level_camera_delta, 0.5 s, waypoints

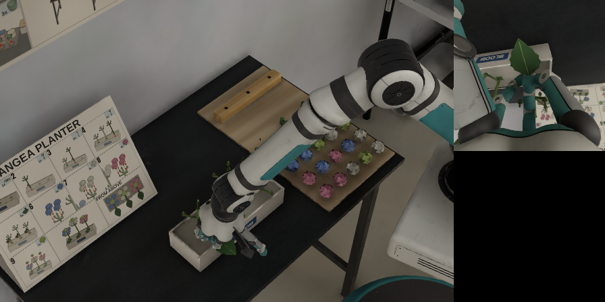R -31 1434 967, -16 96 22, -93 -23 30, 83, tips 0 -118 127, -6 3 133, 8 9 147, 11 -15 110, -13 -4 147. Base. Camera 1545, 0 76 65, 100 0 0

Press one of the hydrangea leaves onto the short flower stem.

R498504498500500500498t500500500i499500499m496497498r500500501l505503497 B500500500
